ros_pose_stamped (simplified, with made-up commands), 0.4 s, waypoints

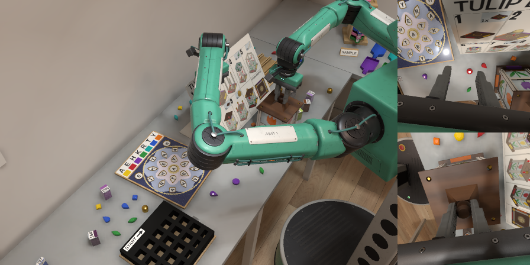R 395 159 204, -1 0 -100, 96 28 -1, 23. L 503 396 262, -1 1 -100, 7 -100 -1, 40. Base. Camera -318 1025 1176, 56 -39 -73, -58 -82 -1
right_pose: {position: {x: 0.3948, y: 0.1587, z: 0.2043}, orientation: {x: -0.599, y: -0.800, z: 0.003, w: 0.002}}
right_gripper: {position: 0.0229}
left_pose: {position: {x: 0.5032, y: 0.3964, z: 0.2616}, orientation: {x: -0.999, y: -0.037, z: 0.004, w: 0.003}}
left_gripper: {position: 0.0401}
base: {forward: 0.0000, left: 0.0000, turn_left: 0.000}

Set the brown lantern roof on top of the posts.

right_pose: {position: {x: 0.3949, y: 0.1583, z: 0.1968}, orientation: {x: -0.599, y: -0.800, z: 0.003, w: 0.002}}
right_gripper: {position: 0.0000}
left_pose: {position: {x: 0.5032, y: 0.3965, z: 0.2616}, orientation: {x: -0.999, y: -0.037, z: 0.004, w: 0.003}}
